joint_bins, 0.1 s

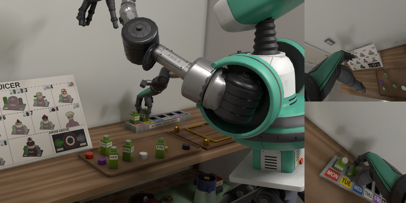R joints 84 54 -92 62 64 -44 42, 659 -441 60, 0 -1 -100, 94 -33 1, 27, tips 15 27 124, 24 68 125, 6 68 125, -10 43 56, -22 42 51. L joints 113 -1 -52 52 50 -104 41, 597 -13 493, 0 0 -100, -100 0 0, 96, tips 15 12 123, 21 -106 124, 4 -106 125, -13 -107 122, -28 -104 102. Torso joints 246. Base. Camera -231 1146 637, 46 -85 -27, -87 -48 4

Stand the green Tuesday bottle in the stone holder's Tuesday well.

127 127 128 127 128 129 127 73 128 125 129 128 130 128 128 130 129 128 128 128 128 128 128 128 128 128 127 128 128 128 255 128 128 128 128 128 128 128 128 128 128 128 128 128 128 128 128 128 128 128
